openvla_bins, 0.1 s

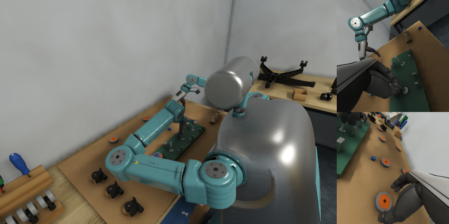R 60 -9 1116, 4 85 53, -93 22 -29, 68, tips 15 5 125, 21 88 126, 4 89 125. L 71 103 874, 4 85 53, -23 52 -82, 0, tips 15 -40 124, 22 -57 126, 4 -52 125. Base. Camera 630, -4 -85 -53

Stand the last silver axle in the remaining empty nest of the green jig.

128 130 129 128 128 128 182 128 128 128 128 128 128 128 128 128 128 128 128 128 128 128 1 128 128 128 128 128 128 128 128 128 128 128 128
